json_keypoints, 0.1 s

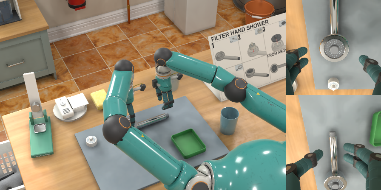R 515 183 115, 0 0 -100, -99 -11 0, 38, tips 0 -28 145, 12 27 146, -12 27 146. L 500 342 114, 1 -1 -100, -100 -5 -1, 99, tips 0 59 146, 12 -57 147, -12 -57 147. Base. Camera -691 636 1351, 70 -21 -68, -31 -95 -2
{"right": {"points": [515.4, 183.6, 234.9, 544.1, 186.7, 114.8, 486.1, 180.2, 114.9], "thumb": [0.0, -28.4, 144.7], "index": [11.5, 27.1, 145.9], "middle": [-11.5, 27.1, 145.9]}, "left": {"points": [499.6, 342.7, 234.0, 440.8, 339.0, 113.6, 560.1, 345.0, 114.4], "thumb": [0.0, 59.0, 145.5], "index": [11.5, -57.5, 147.0], "middle": [-11.5, -57.5, 147.0]}, "base": [0.0, 0.0, 0.000]}

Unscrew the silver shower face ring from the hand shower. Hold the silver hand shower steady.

{"right": {"points": [515.3, 183.7, 235.0, 546.9, 187.1, 115.0, 483.2, 180.1, 115.1], "thumb": [0.0, -31.4, 145.1], "index": [11.5, 30.4, 146.1], "middle": [-11.5, 30.4, 146.1]}, "left": {"points": [499.8, 342.7, 234.0, 440.5, 339.0, 113.6, 560.6, 345.1, 114.4], "thumb": [0.0, 59.5, 145.3], "index": [11.5, -57.8, 146.9], "middle": [-11.5, -57.8, 146.9]}}
